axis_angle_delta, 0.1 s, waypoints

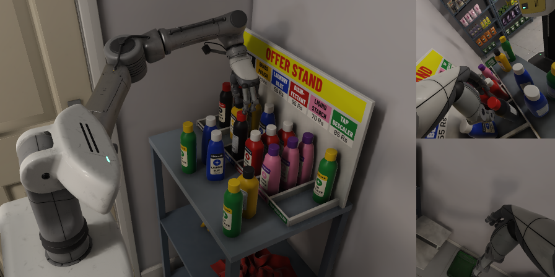R 489 -465 435, 0 0 -100, 100 0 0, 104, tips 9 -10 133, 25 112 135, 7 113 135, -11 113 131. L 640 457 210, 2 0 -100, -1 100 0, 47, tips 13 -19 134, 26 -83 136, 7 -82 136, -11 -43 71. Base. Camera 68 -439 826, 37 73 -58, 89 -45 0

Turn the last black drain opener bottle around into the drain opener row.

right position: 0.0 0.1 0.1; rotation: -0.06 -1.00 -0.02 0.1
left position: -0.3 -0.1 -0.1; rotation: 0.05 0.99 -0.13 1.4; thumb: 0.0 0.0 0.0; index: 0.0 0.0 0.0; middle: 0.0 0.0 0.0; ring: 0.0 0.0 0.0
base: 0.0 0.0 0.0
